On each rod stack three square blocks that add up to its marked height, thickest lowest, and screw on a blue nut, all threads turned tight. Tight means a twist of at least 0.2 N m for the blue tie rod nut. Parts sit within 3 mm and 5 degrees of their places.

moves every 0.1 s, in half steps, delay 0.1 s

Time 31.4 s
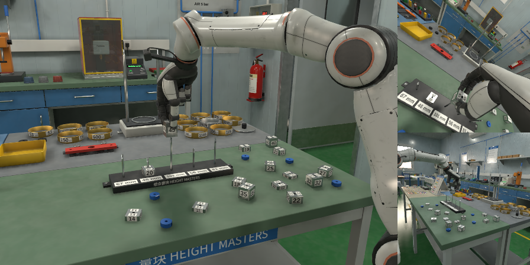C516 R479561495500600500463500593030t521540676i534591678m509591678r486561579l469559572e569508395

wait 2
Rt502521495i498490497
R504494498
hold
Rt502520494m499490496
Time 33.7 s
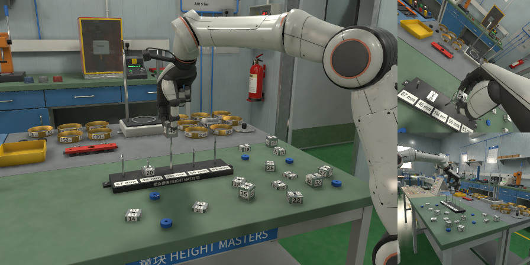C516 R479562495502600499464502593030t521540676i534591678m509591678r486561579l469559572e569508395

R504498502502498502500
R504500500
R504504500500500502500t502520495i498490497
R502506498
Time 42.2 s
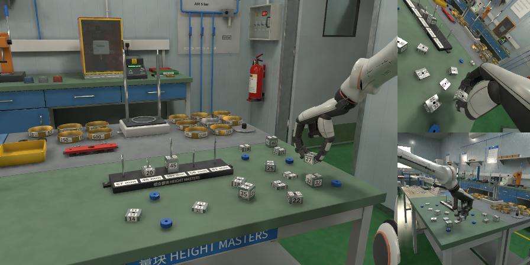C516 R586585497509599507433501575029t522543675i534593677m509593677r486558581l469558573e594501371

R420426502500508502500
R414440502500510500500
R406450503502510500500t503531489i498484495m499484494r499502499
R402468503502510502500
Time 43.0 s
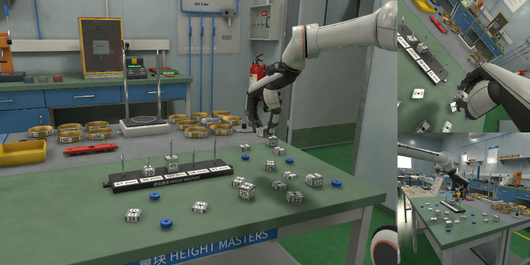C516 R546568499509599505447501584029t522543676i534593677m509593677r485561580l469559572e593501374

R398498503502510500500
R398500503502510500500
R398498503502512502500
R398498503500512502500
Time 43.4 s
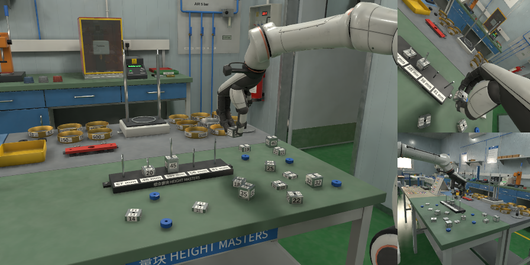C516 R523568500511599505454501589029t522543676i534593677m509593677r485561580l469559572e587502383

R400500503500510502500
R412508502502508502500
R428516501502508502500
R450526500502506502500
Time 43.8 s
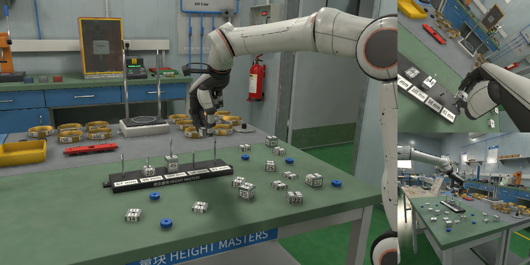C516 R502570501510599504461501592029t522543676i534593677m509593677r485561580l469559572e577505391

R472532500
R490528499
R500518498
hold
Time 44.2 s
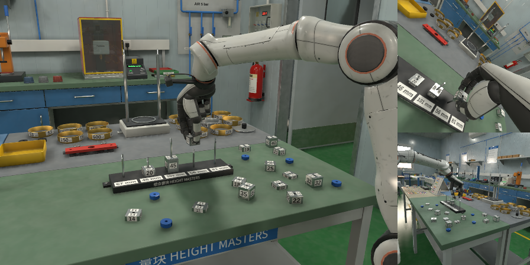C516 R496576502510599504463500593029t522543676i534593677m509593677r485561580l469559572e574506393

R504500500
hold
hold
hold
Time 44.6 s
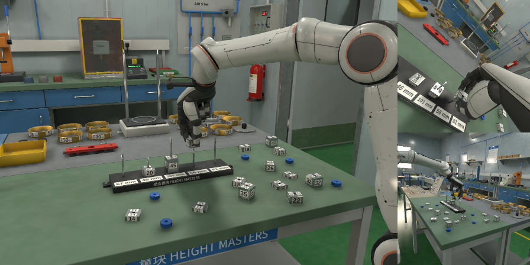C516 R496577502510599504463500593029t522543676i534593677m509593677r485561580l469559572e574506393

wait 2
R502496498500502500500
hold
R504498496
R506500494500498502500
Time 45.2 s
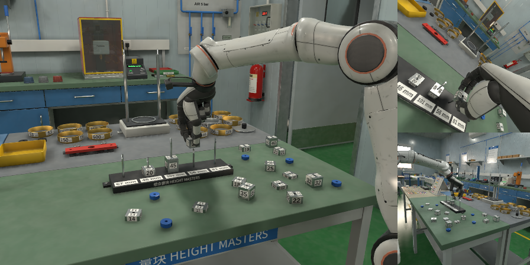C516 R496578502510599504464500593029t522543676i534593677m509593677r485561580l469559572e574506393

R507500492t504530490i497484495
R504498494502500502500
R504502496
R504506498
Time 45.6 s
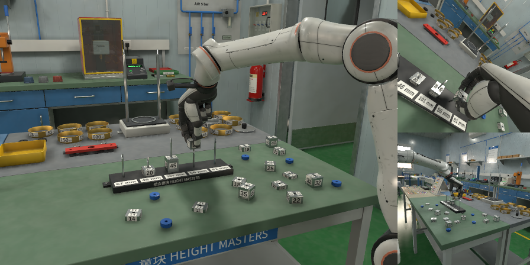C516 R497579501509600505463499593029t522543676i533593677m509593677r485561580l469559572e576505392

R502508500
R502510498
R502512498
R502514498
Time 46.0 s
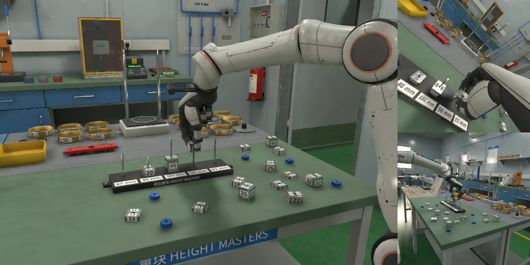C516 R497581501509600504463499593029t522543676i533593677m509593677r485561580l469559572e575505392

R502526498
R502540498
R502546498
R502546498t502523493i499487497m500489496
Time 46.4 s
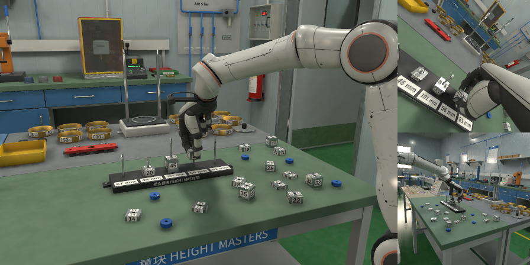C516 R496590501509600504463499593029t523543676i533593677m509593677r485561580l469559572e574506393

R502532498t500508498i500496499m500496499
R502518498t500499500i500501500m500501500
R504506498t500499500
Rt500499500i500502500m500502500
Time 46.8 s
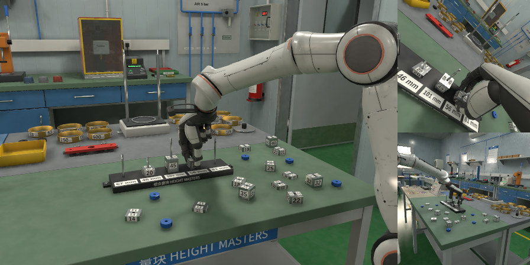C516 R496595501509600505463499593032t522541676i533595678m509594678r485561580l469559572e574506394

R502500498t500498500i500502500m500502500
Rt500493500i500506500m500506500r500499502l500499502
Rt499490500i500508500m500507500r500500505
Rt499493500i500505500m500505500r500499506l501497507
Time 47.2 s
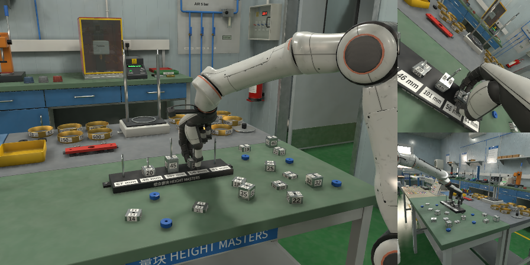C516 R496595501509600505463499593045t522534676i533601678m509600678r486560582l468558574e574506394

Ri501501500r500499504l501499504
Rr501496506l501498507
Rr500497505l501499506
R504496498r500499506
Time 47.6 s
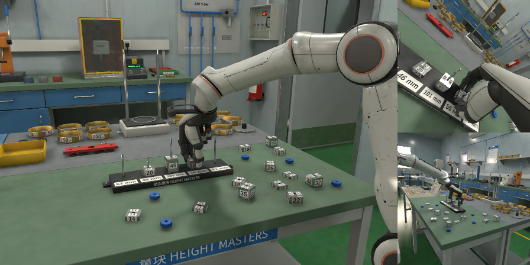C516 R496595501509600505463499593050t521531676i534602678m509602678r486557590l469556582e574506394

Rr500500503
Rr500500503
Rl500500501
hold
R502492500
R502482500l501500500
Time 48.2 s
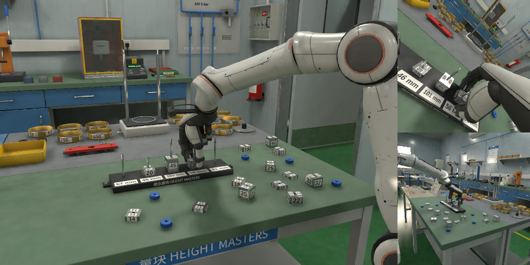C516 R497595501509600505463499593050t521531676i534602678m509602678r486557594l469555585e574506394

R502462498
R504440496
R511432493500494502500
R521434487498488502500
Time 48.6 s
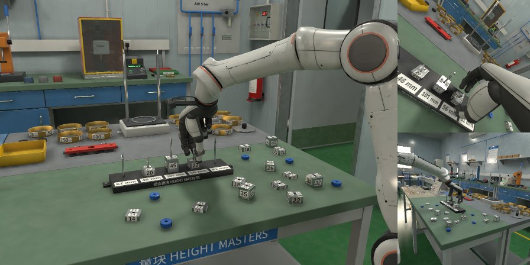C516 R497586500508600505463499593050t521531676i534602678m509602678r486557594l470556585e576505391

R533452480498480502500
R546470473498472502500
R557486466496468504500
R561496464494466504500
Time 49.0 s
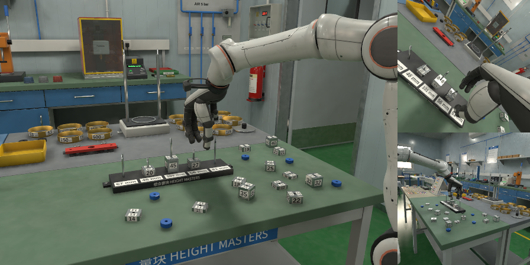C516 R503577496507600505450499587050t521531676i534602678m509602678r486557594l470556585e582503386

R563498464494464504500
R561498464494464504500
R561500464494464504500
R561506464494464504500
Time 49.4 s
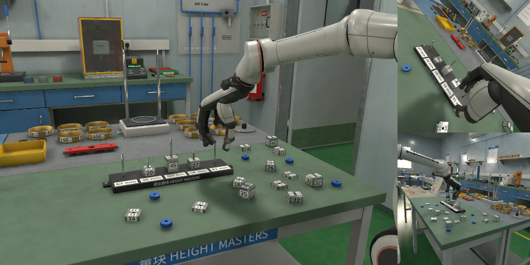C516 R517577488503600504426500568050t521531676i534602678m509602678r486557594l470556585e591501375

R557520466494466504500
R550540469494470504500
R540558477494478502500
R527570484496486500500
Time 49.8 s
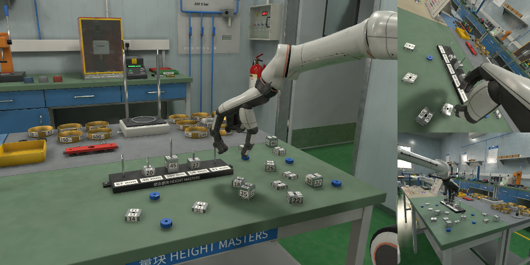C516 R528583481500600502412499548050t521531676i534602678m509602678r486557594l470556585e593501373

R517564491496492500500
R508546495
R502524498
hold
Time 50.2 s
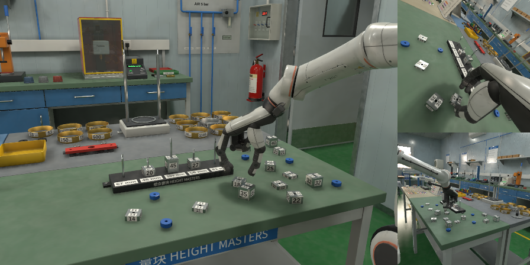C516 R531594479500600500410500543050t521531676i534602678m509602678r486557594l470556585e592501375

hold
hold
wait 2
R502502500
R502506500
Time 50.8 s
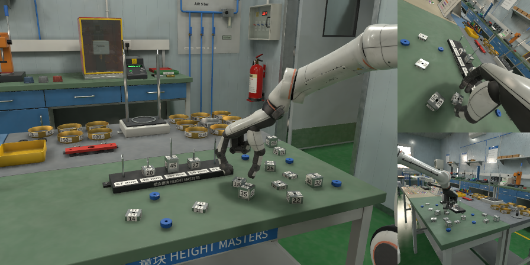C516 R531596479500600500410500543050t521531676i534602678m509602678r486557594l470556585e592501376

R502512500
R500518500
R500520500502500500500
R500520500t500501500i500498500m500498500
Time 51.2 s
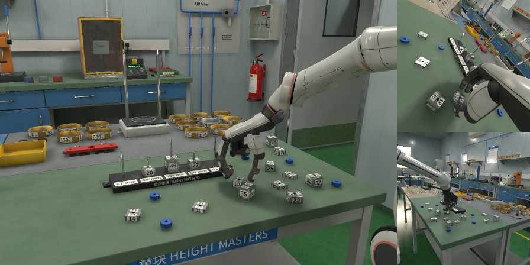C516 R531599479500600500410500543050t521531676i534602678m509602678r486557594l470556585e592501377

R502514498t500507500i500492500m500492500
R502508498t500510500i500489500m500489500
Rt500510500i500490500m500494500
Rt500502500i500495500m500495500
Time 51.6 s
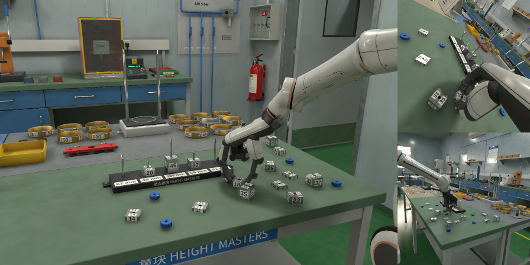C516 R531602479500600500410500543034t522539676i534593678m509593678r486557594l470556585e592501377

Rt500503499i499498499m500497499r500500499
Rt502518495i498491497m500490496r500501496l500500497
Rt503533489i497485495m499485494r500500496l501500496
Rt504537487i498483495m499484493r500500496
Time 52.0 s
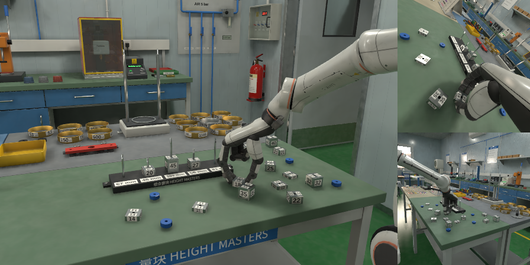C516 R531602479500600500410500543029t522541676i533591678m509591677r486557591l470556582e592501377

R500496500t503537487i498481494m499482493r500500496l501501496
R496488504500504500500r500500496
R487476507500508500500t503535487r500501496l501501497
R477454514500514500500t503533488i497483495m499484493r500501496l500501497
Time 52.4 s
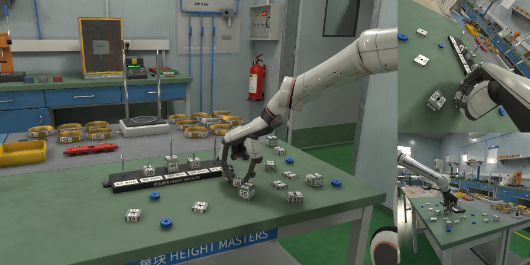C516 R530600480500600500411500546029t521541676i534591678m509591677r486557586l470557578e592501377

R466434522500522500500t503531490i498485496m499485494r500501496l500501497
R458422527500526500500t503528491i498485496m500486495r499501496l500501497
R452418531500530500500t502527492i498486496m500487495r499501497l500501497
R448430532502532500500t502524493i498487496m500488495r499501497
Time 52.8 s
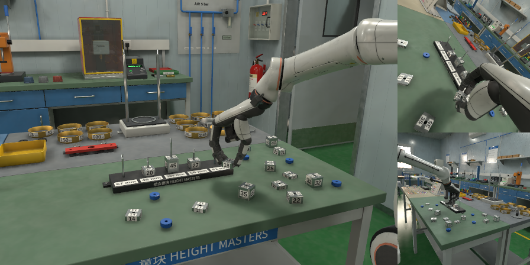C516 R521584486500600499422501562029t521541676i534591678m509591678r486558581l469558574e591501377

R445444534502534500500t502522493i498488496r500502498l500501498
R445466534502534500500t502521494i499489497m499489496
R445484534502534500500r500502499
R446494532502534500500t502525493i498488497m499488496
